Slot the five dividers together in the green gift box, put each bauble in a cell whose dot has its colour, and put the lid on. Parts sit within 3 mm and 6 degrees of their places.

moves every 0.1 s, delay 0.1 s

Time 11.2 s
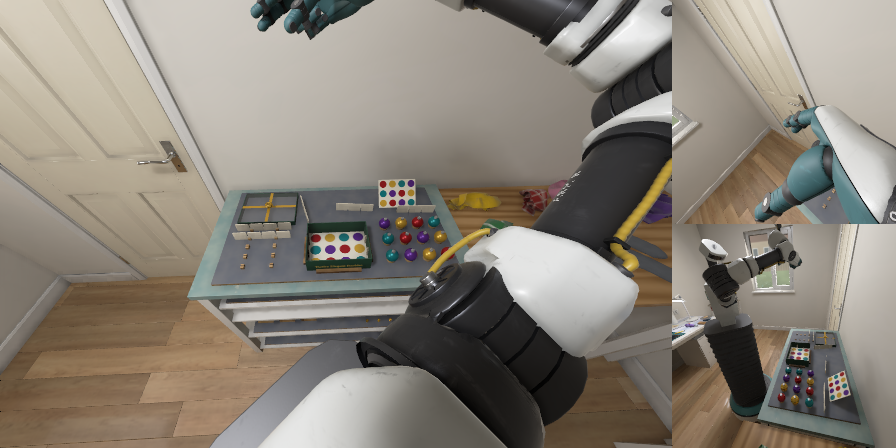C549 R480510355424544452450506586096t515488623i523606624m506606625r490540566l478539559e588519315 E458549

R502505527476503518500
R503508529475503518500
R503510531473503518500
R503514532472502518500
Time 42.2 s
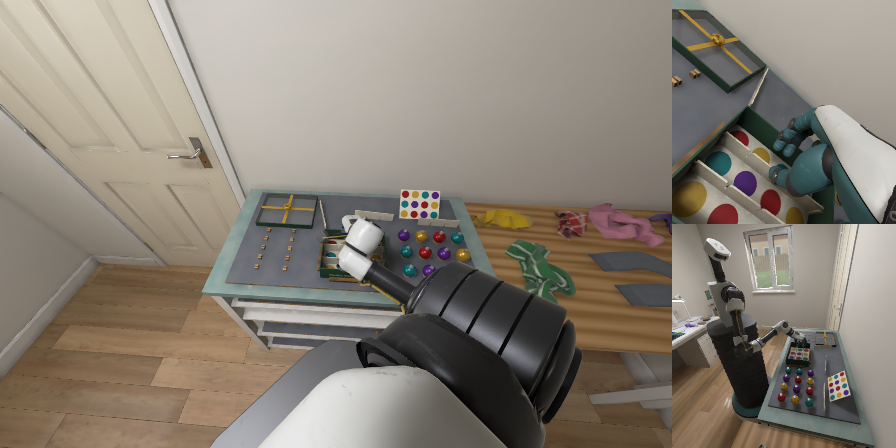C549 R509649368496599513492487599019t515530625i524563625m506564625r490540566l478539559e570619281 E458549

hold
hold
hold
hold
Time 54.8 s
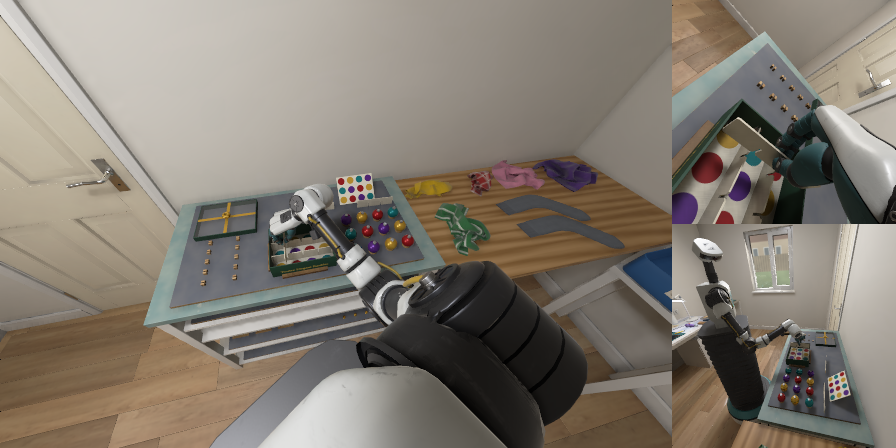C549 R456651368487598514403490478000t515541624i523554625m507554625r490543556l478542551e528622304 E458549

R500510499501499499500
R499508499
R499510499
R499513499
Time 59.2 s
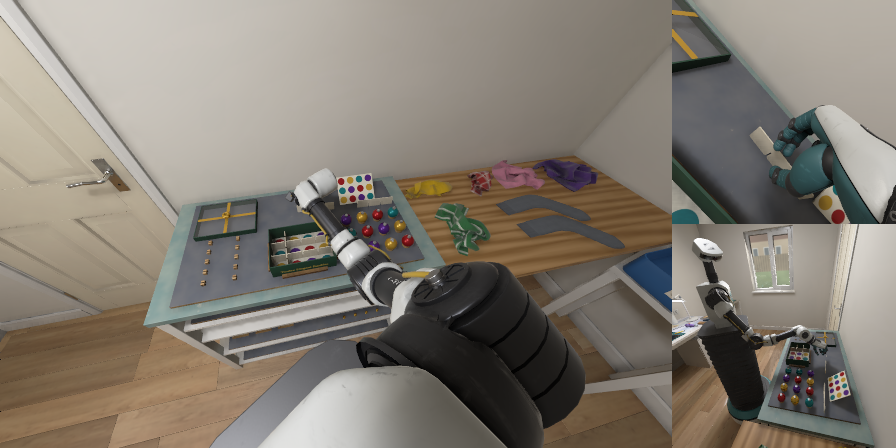C549 R474650413498599511456489589018t515530624i524563625m507564625r490540566l479539559e521615314 E458549

R508499519498520501500
R507501517499519501500
R507506515499516501500
R505513511500510500500
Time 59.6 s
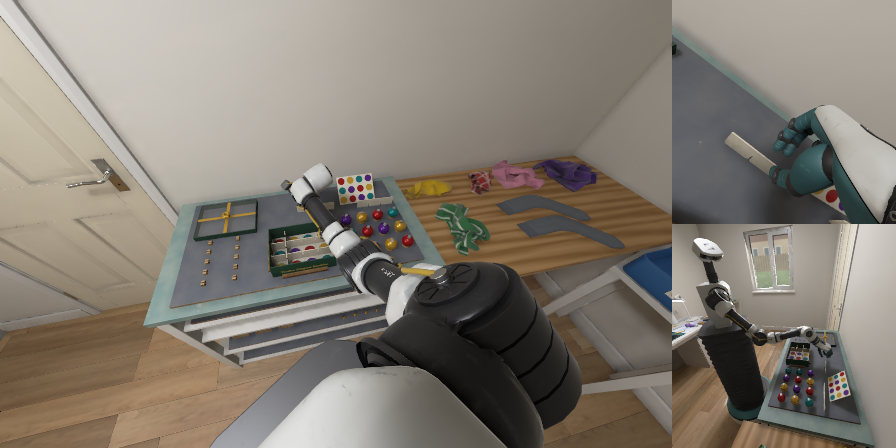C549 R477651421499600509481491598018t515530624i524563625m507564625r490540566l479539559e515610318 E458549

R504518507
R502515503
R501505500500500500500
hold
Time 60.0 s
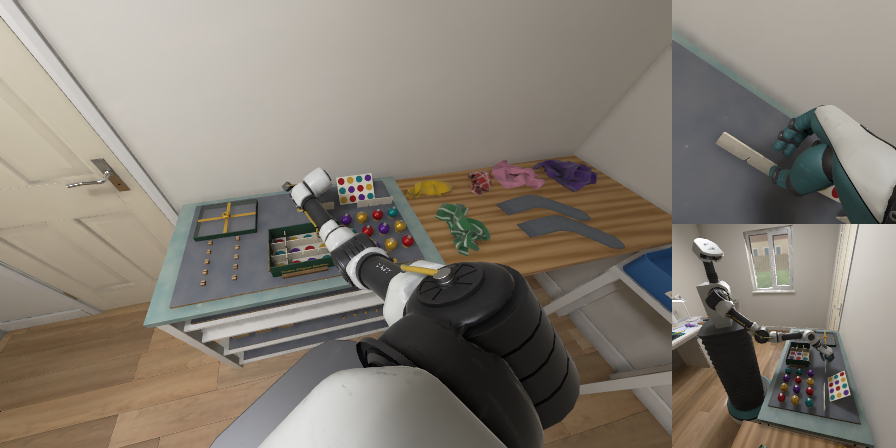C549 R479657424499600509486491599018t515530624i524563625m507564625r490540566l479539559e511607320 E458549

hold
hold
R500506500501500500500t500505500i500496500m500496500
R499513500
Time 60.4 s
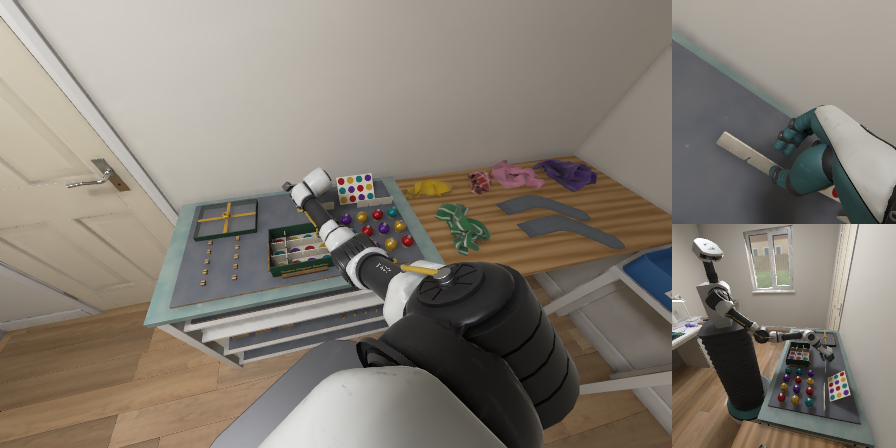C549 R479657424499600508487492599018t515530624i524563625m507564625r490540566l479539559e511607320 E458549

R499517499t500505500m500496500
R499513499t500505500i500496500m500496500
R500507498t500505500i500496500m500496500
Rt500505500i500496500m500496500
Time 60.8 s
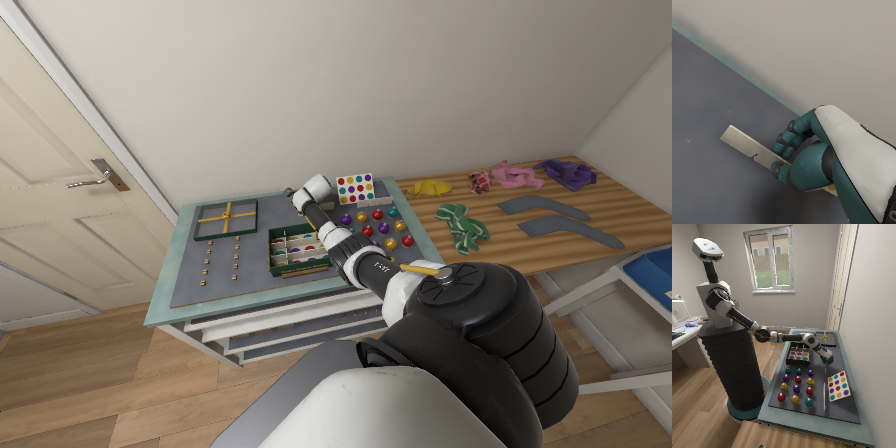C549 R478664424499600509487491599006t515537625i524558625m507558625r490540566l479539559e510606321 E458549

R500498498t500505500i500496500m500495500
Rt500504500i500496500m500495500
Rt500502499i500499500m499500500
R500496498t501508497i499498499m499498499r500500499
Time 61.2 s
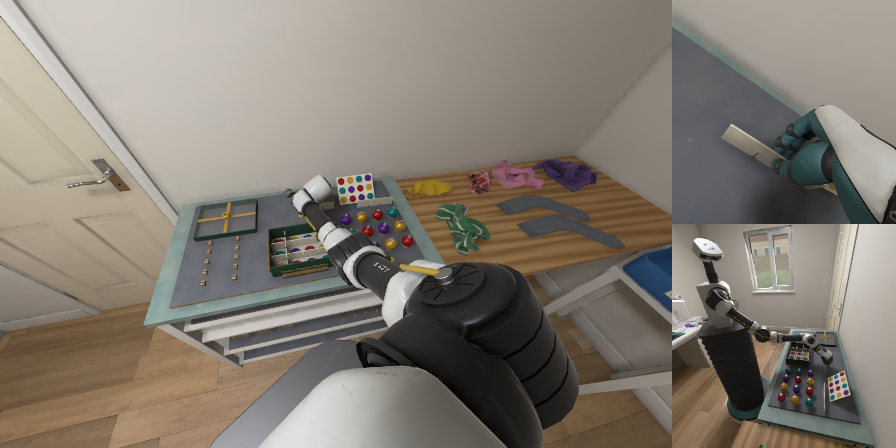C549 R478664424499600509487491599000t515539625i524554626m507554626r490540566l479539559e509606321 E458549

R500487499t501514495i498496498m499496497r500500497l501500498
R500474498t502517493i498493497m500493496
R499460491t502516494r500500497l501500497
R498455482500498500500i499492497m499493496r500500497l501500497
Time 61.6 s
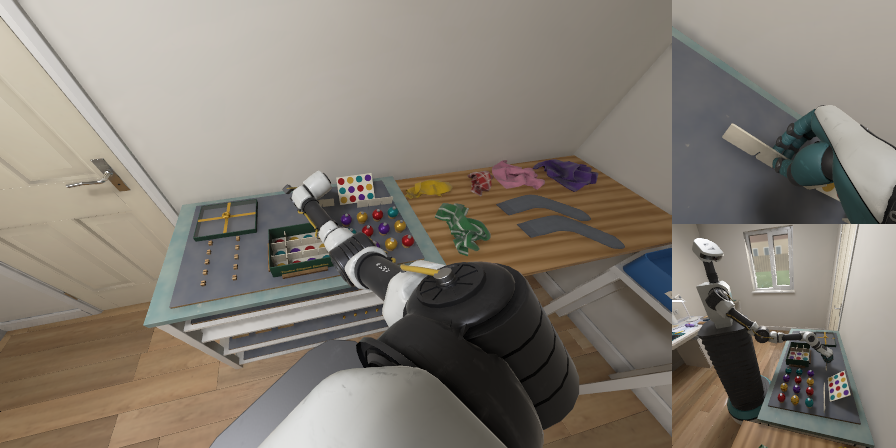C549 R478658424499600509487491599000t515542624i523555625m507555625r490540563l479539558e511607320 E458549

R497464481500492500500r500500497
R498479484500485500500r500500497l500500498
R498491486500480500500m500493497r500500497l500500498
R498495485500479500500
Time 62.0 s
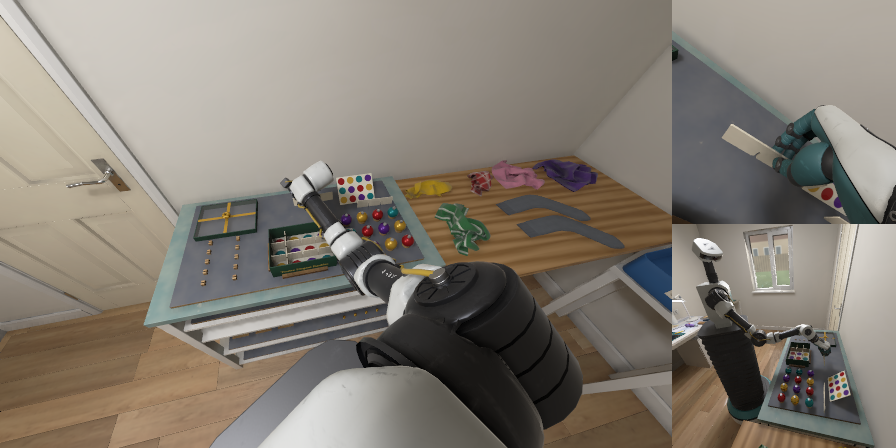C549 R477647418498600509475490596000t515542624i524554625m506554625r491540560l479539554e516611318 E458549

R497496482500479500500t501515494r500501498l500501498
R497496478500479500500
R497496476499479500500
R497496476499480500500r499501499l500501499
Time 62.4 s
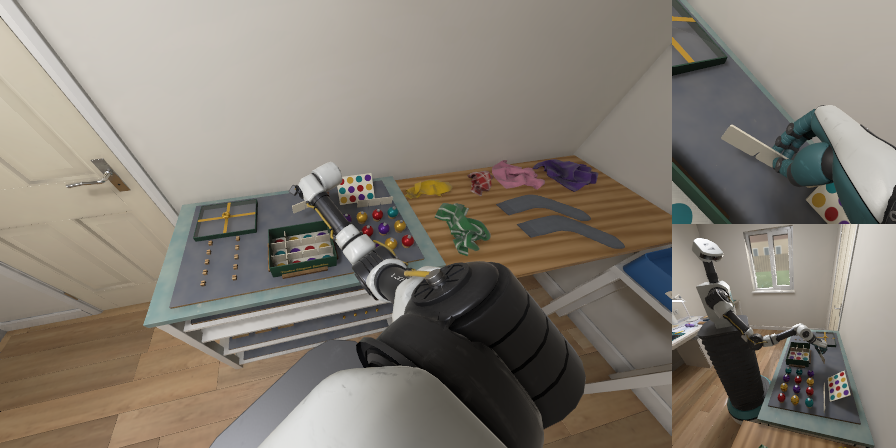C549 R476646411496600509449491585000t515542624i524554625m506555625r491540558l479540552e524614316 E458549

R496496476500480501500
R496497476500480500500
R496496476500479500500r500501499l500501499
R496496476499479500500
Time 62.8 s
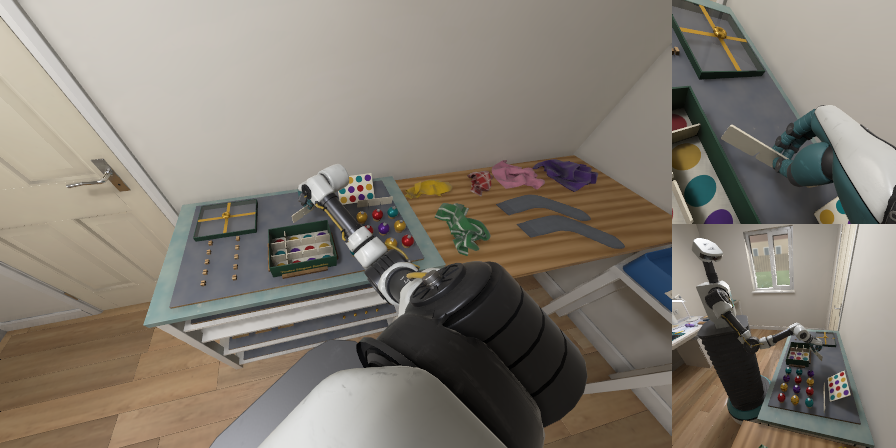C549 R474646402494600507428491569000t515542624i524554625m506555625r490541557l478541552e531615314 E458549

R496496476499480501500
R496497476499480500500
R496496476500480500500
R496497476500479500500
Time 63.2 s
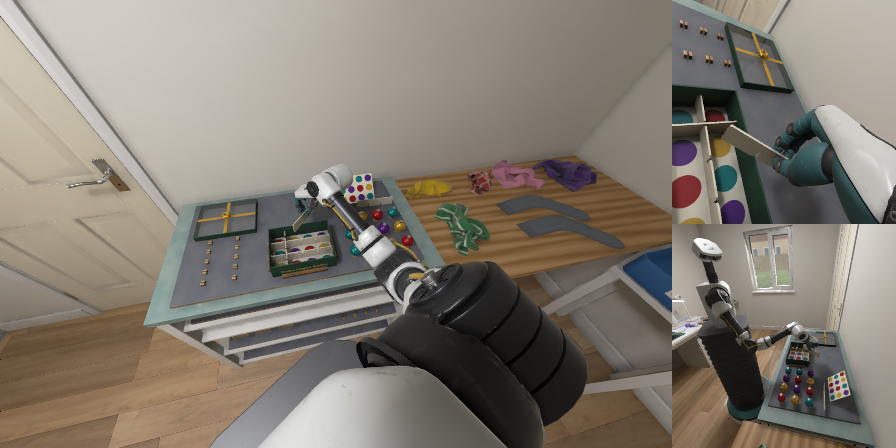C549 R473645394493600504412491547000t515542624i524554625m506555625r490542556l478542551e536615314 E458549

R496496476500479500500
R496496477500480500500
R496496476499480500500
R496497476499480500500
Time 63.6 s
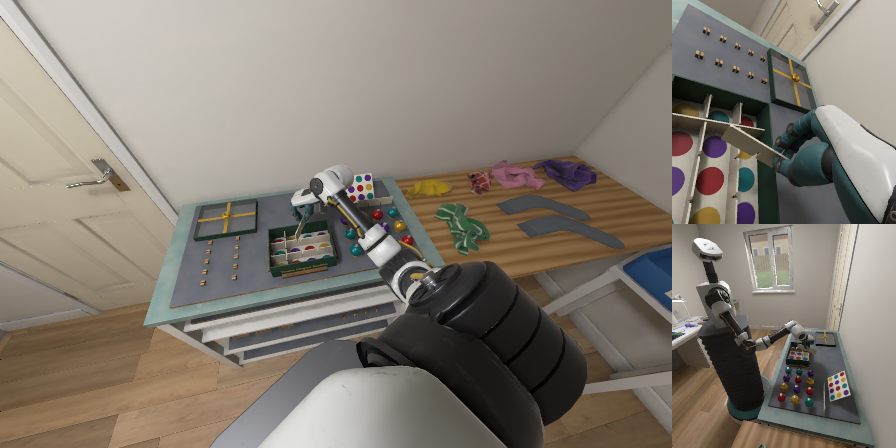C549 R471644385492600503403491522000t515542624i524554625m506555625r490542556l478542551e539615314 E458549

R495496476500479500500
R495497477500479500500
R496497478500480500500
R497498480499481500500
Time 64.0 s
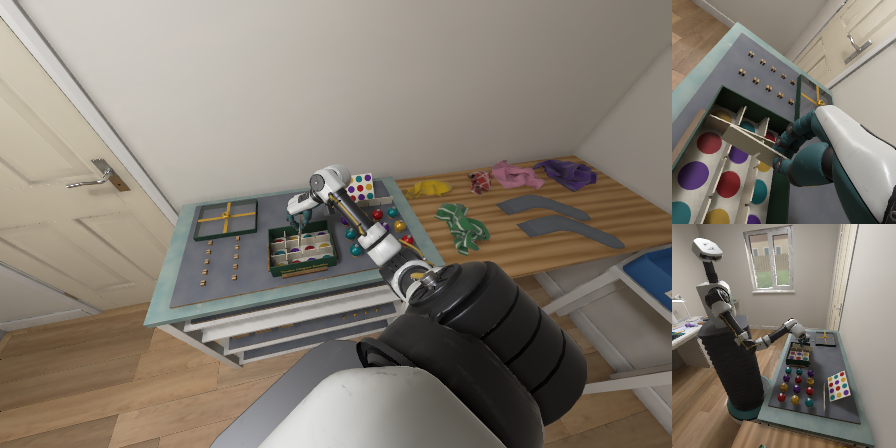C549 R470644376491600500401491495000t515542624i524554625m506555625r490542556l478542551e539614315 E458549

R497502483499486500500
R497506488499491500500
R499506492
hold
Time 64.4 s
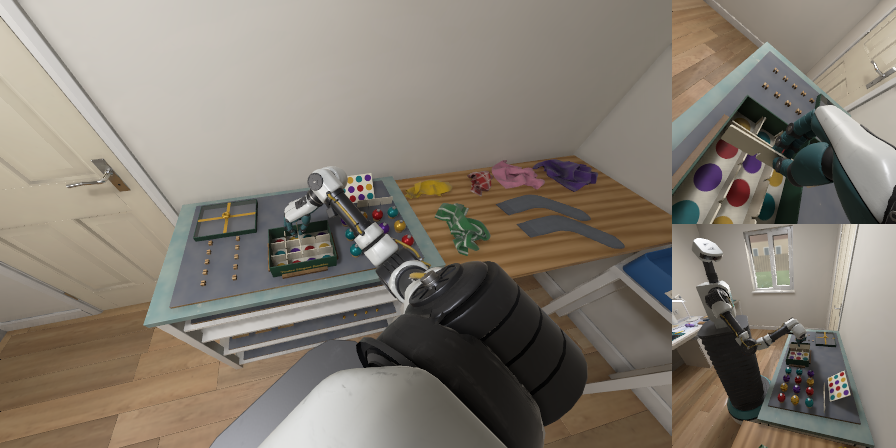C549 R469645371491600498403491478000t515542624i524554625m506555625r490542556l478542551e537615315 E458549

hold
hold
R501501500503502500500t502516494i498491496m499492496r500501500
R502504500506504500500t502517493m499491495
R502506499i497491496
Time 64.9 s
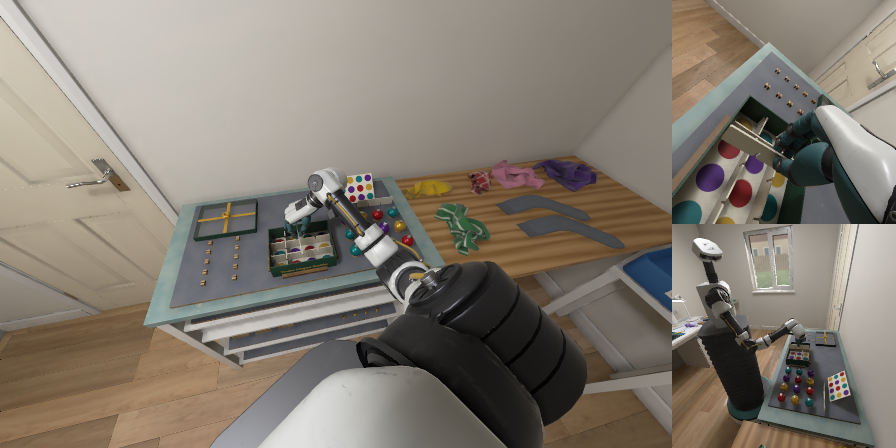C549 R469646371491600499403491478000t515542624i524554625m506555625r490542556l478542551e538615314 E458549

R500506498
R500504497
R500504497
R500504498498500500500
